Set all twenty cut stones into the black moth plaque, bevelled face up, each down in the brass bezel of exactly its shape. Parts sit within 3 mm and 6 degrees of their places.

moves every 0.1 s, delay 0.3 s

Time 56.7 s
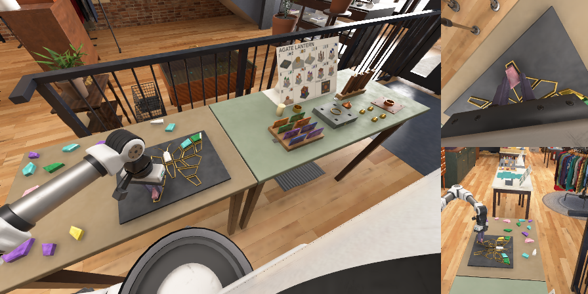C549 R443632315500600500400500508023e404566235

R500507500
hold
hold
R500502500500499500510
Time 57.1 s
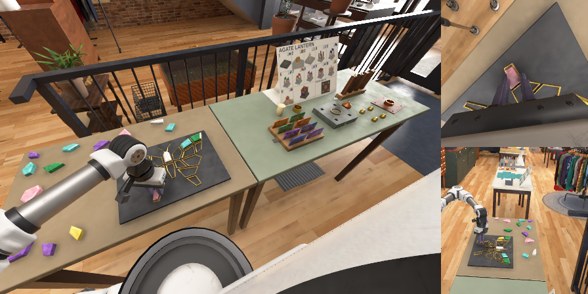C549 R443636315500600500400500508023e403568235

R500502500500499500508
hold
hold
hold
hold
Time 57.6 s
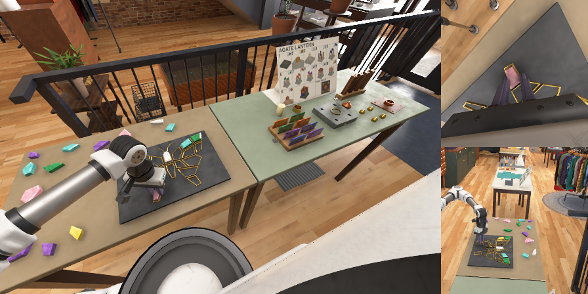C549 R443636315500600500400500507023e404568235

hold
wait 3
R500490500
R499482499
R493485496500496500500
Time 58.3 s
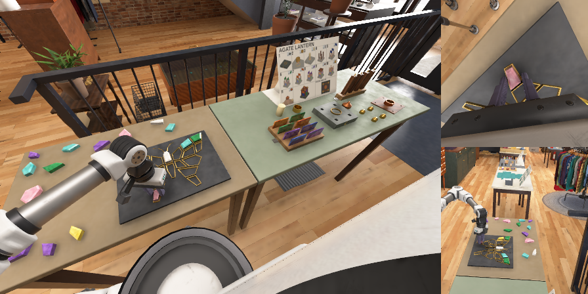C549 R443636315500600500400500507031e404568235

R484492490500490500512
R468494482500481500500
R454493473500473500500
R447495468500468500500
